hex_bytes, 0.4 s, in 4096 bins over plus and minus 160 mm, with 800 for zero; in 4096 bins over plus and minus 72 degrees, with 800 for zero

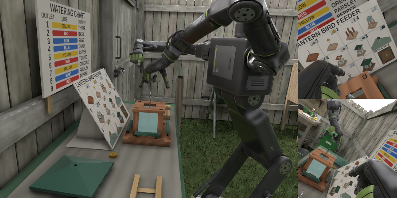R -45 178 1342, 6 88 -47, -12 -47 -88, 70, tips 15 -12 123, 16 101 125, 6 44 74, -10 40 66, -21 39 60. L 31 204 982, 5 98 21, 100 -3 -9, 72, tips 15 12 123, 15 -105 124, 6 -44 74, -10 -40 66, -21 -39 59. Base. Camera 1271, 1 26 97, 100 -4 0

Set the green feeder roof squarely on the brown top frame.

7F67E07F97FC80180045680080080080080080080080080080080080080080080081F7FB80380080080040880080080080080080080080080080080080080080080084E98F7AA
